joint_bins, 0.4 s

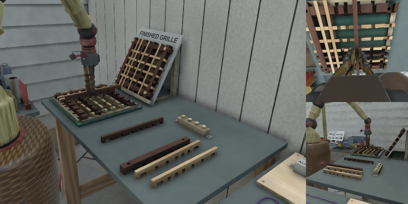R joints -59 26 29 82 -1 44 39, 347 533 951, 0 -2 -100, 36 -93 2, 11. Torso joints 274. Base. Camera 277 -703 1386, 28 88 -39, 96 -29 2

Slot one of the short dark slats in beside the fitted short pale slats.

116 148 121 106 128 137 140 0 128 128 128 128
